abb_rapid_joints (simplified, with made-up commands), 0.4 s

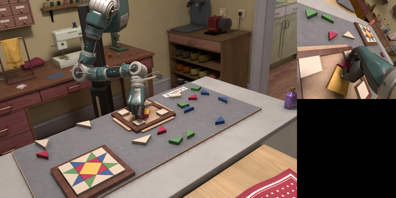R joints -25 11 18 121 -18 -89 74, 275 -400 34, 0 1 -100, 8 -100 -1, 15, tips 17 25 106, 17 67 108, 6 44 69, -10 41 62, -22 40 56. Torso joints 896. Base. Camera 631 -1502 664, -25 87 -42, 97 23 -9
MoveAbsJ [-24.8,11.4,17.9,120.8,-17.9,-89.3,73.8], v10, fine, tool0;
g_MoveTo 15.3;
Set_thumb [17.1,25.1,106.5];
Set_index [17.2,67.1,108.1];
Set_middle [6.4,43.7,69.2];
Set_ring [-9.5,41.1,61.9];
Set_little [-21.6,40.2,55.8];
Set_torso [895.5];
Set_base [0.0,0.0,0.0];

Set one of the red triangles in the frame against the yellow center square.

MoveAbsJ [-25.7,11.0,17.9,121.1,-18.1,-88.7,74.1], v20, fine, tool0;
g_MoveTo 13.0;
Set_thumb [17.1,25.8,106.0];
Set_index [17.4,64.5,107.2];
Set_middle [6.4,43.7,69.4];
Set_ring [-9.6,40.7,62.2];
Set_little [-21.4,40.2,55.7];
